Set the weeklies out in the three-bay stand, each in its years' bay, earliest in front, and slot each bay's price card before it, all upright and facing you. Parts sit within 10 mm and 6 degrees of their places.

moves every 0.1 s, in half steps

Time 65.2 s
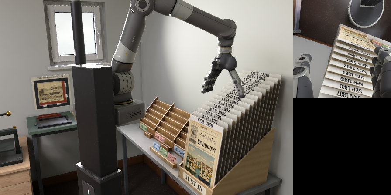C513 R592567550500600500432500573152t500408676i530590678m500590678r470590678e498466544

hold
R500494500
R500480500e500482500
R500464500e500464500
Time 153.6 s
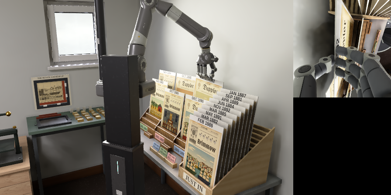C513 R598571662512598513412517456000t500474676i530494667m500494667r470493667e507452670

R490532515495500497500
R490532515
R493534514496500500500
R496532513496500500500
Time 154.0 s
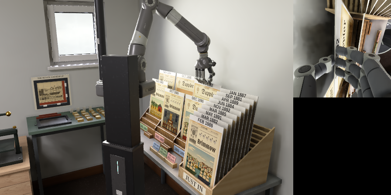C513 R597579666513599509412515456000t500474676i530494667m500494667r470494667e508453674

R495530515496500500500
R494528513
R495526511497500501500
R497514505
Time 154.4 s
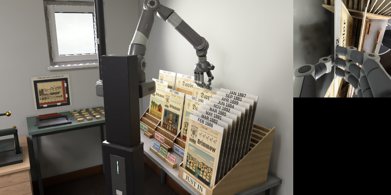C513 R596585668512599506412514455000t500473676i530493666m500493667r470494667e511456679

R499504502
hold
R498502499500500500500
Rt500504498i500507506m500506506r500506506
Rt500482499i500510506m500508506r500508506
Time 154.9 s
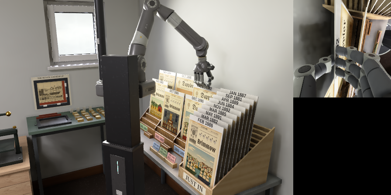C513 R596585668513599506412514455000t500473676i530494667m500494667r470494667e511456679

Ri500512507m500510507r500510507
Rt500482499i500511506m500511506r500511506
R500502500t500492500i500503503m500503502r500503502
Rt500501501i500498500m500499499r500499499
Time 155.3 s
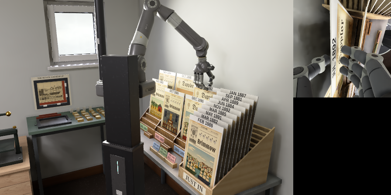C513 R595585668512599506412514455024t500457675i530506674m500505675r470505675e511456680

Rt500504501i500496498
Rt500505501m500498498
Rr500499499
Ri500499499
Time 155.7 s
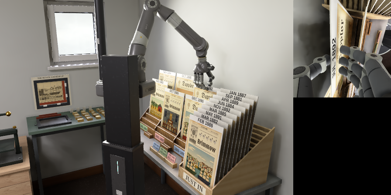C513 R595586668512599506412514455018t500461676i530503673m500502673r470502673e511456680

hold
hold
R502482501
R504462502
R506448496
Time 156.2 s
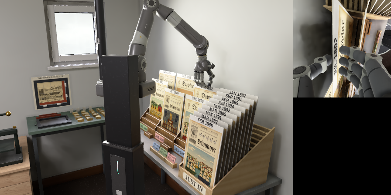C513 R596582668512599506412514455018t500461676i530502672m500502672r470502672e509455678

R510440485
R519430462499500502500
R529424436498500504500
R537434413498500504500
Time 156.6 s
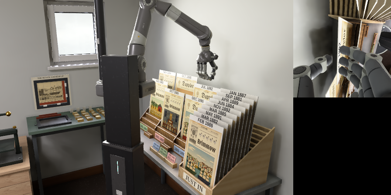C513 R600566660512599506411513455018t500461676i530502672m500502673r470502672e506452672

R543448401
R546462394499500502500
R546474389499500502500
R547486387499500502500
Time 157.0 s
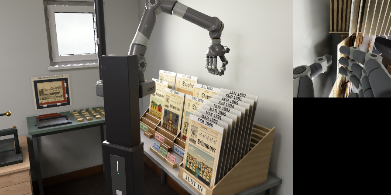C513 R608558640510599505411511455018t500461676i530502672m500502672r470502672e517455670

R547494387
R546504386497500501500
R541516386
R535536394
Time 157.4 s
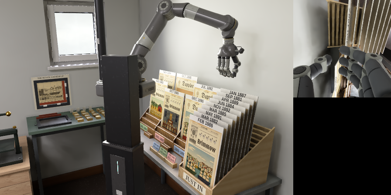C513 R620558612508600505411509455018t500461676i530502672m500502672r470502672e536463664

R528554404500500500500
R517566430
R508568457
R500556482
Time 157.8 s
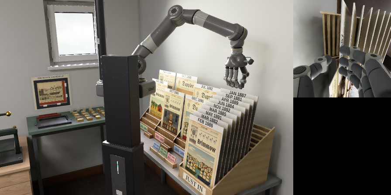C513 R624572596507600505411509455018t500461676i530502672m500502672r470502672e549473656

R496542496
R496534500
R497526501
R499514502
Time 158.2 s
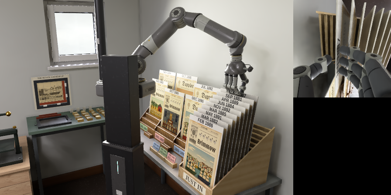C513 R623580595508600505411509455018t500461676i530502672m500502672r470502672e552475655

hold
hold
hold
Rt500512500i500493494m500493494r500493494
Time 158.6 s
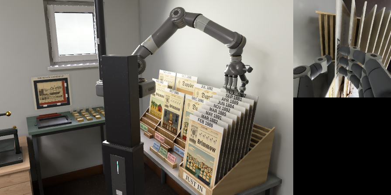C513 R623580595508600505411509455018t500461676i530502672m500502672r470502672e552475656

Rt500521498i500485491m500486491r500486491
Rt500526494i500486491m500486491r500486491
Rt500525492i500486490m500486490r500487490
Rt500527490i500486490m500486490r500486490
Rt500528489
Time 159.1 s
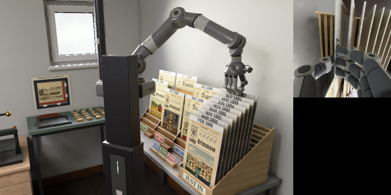C513 R623580595508600505411509455000t500474676i530494667m500494667r470494667e552475656

hold
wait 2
R504480502
R507460504
R507444504
